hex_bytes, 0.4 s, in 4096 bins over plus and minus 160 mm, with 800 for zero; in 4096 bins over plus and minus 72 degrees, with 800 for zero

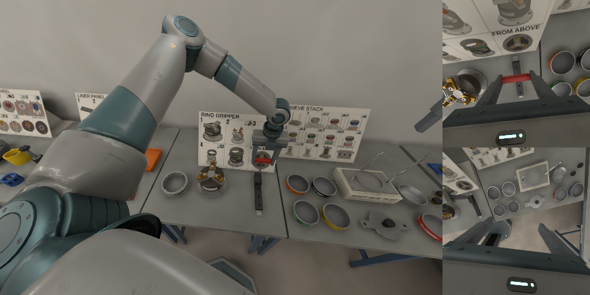R 516 208 232, 0 100 0, 87 0 -49, 128. L 186 526 416, 0 100 0, 99 0 -11, 74. Base. Camera 681, 0 72 69, 100 0 0

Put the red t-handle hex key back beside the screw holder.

8008008008008008000007F98048BC800800800802800800800
